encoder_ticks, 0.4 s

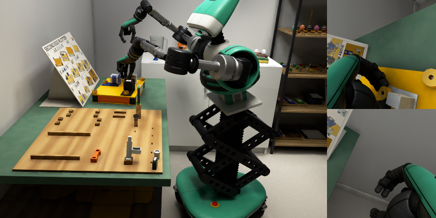R joints 133 86 -82 112 -102 97 -136, 481 -418 1054, 0 0 -100, 92 -39 0, 26, tips 15 26 124, 24 68 125, 7 67 125, -10 40 66, -22 39 59. L joints 117 16 -92 94 82 -57 15, 524 -130 913, 16 7 -98, -41 91 0, 18, tips 15 -29 124, 23 -62 124, 6 -61 124, -10 -40 62, -21 -39 56. Torso joints 139. Base. Camera 691 1400 1378, -22 -90 -38, -97 22 3
3559,3026,1116,3324,883,3147,502,26,15,26,124,24,68,125,7,67,125,-10,40,66,-22,39,59,3380,2227,1002,3123,2982,1404,2222,18,15,-29,124,23,-62,124,6,-61,124,-10,-40,62,-21,-39,56,139,0,0,2048

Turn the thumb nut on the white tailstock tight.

3558,3027,1116,3322,883,3145,500,26,15,26,124,24,68,125,7,67,125,-10,40,66,-22,39,59,3282,2213,1105,2997,3208,1350,1674,2,17,-47,119,22,-58,123,6,-56,122,-10,-41,59,-21,-40,53,139,0,0,2048
